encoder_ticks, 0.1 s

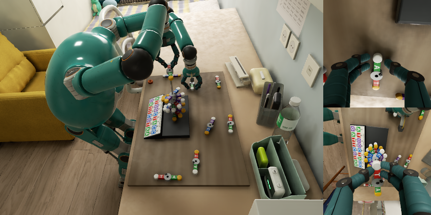R joints 135 56 -72 109 114 -102 77, 416 -79 1059, 7 -10 -99, 99 14 5, 10, tips 0 -14 145, 12 14 145, -12 13 147. L joints 112 48 -93 96 -91 75 -108, 516 99 780, 4 9 -100, -100 1 -3, 30, tips 0 24 145, 12 -23 147, -12 -23 147. Torso joints 391. Base. Camera 498 -885 1588, -13 71 -69, 99 6 -13
3589,2687,1228,3284,3348,883,2926,10,0,-14,145,12,14,145,-12,13,147,3324,2597,991,3143,1010,2905,824,30,0,24,145,12,-23,147,-12,-23,147,391,0,0,2048

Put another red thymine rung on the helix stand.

3588,2687,1226,3294,3339,887,2932,0,0,1,139,12,2,140,-12,1,142,3323,2596,990,3143,1008,2902,825,30,0,24,145,12,-23,147,-12,-23,147,390,0,0,2048
